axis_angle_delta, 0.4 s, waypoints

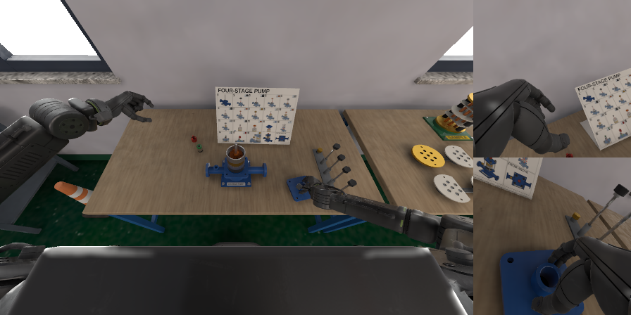R 410 -315 832, 11 18 -98, 85 -53 0, 53, tips 13 6 104, 20 72 105, 6 72 105, -8 34 56, -18 33 50. L 516 279 1192, 30 -50 -81, -94 0 -34, 24, tips 13 -14 104, 13 -64 105, 6 -37 63, -8 -34 56, -18 -33 50. Base. Head 0 57. Camera 123 0 1537, 54 0 -84, 0 -100 0

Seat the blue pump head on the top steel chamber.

right position: 0.0 0.0 -0.1; rotation: 0.41 -0.87 0.27 0.4; gripper: 4.2; thumb: 0.0 0.6 0.0; index: 0.0 -0.5 0.0; middle: 0.0 -0.5 0.0; ring: 0.0 0.0 -0.1; little: 0.0 0.0 0.0
left position: 0.0 0.0 0.0; rotation: 0.47 -0.59 0.66 0.3; thumb: 0.0 0.0 0.0; index: 0.0 0.0 0.0; middle: 0.0 0.0 0.0; ring: 0.0 0.0 -0.1; little: 0.0 0.0 0.0
base: -0.1 0.1 0.0
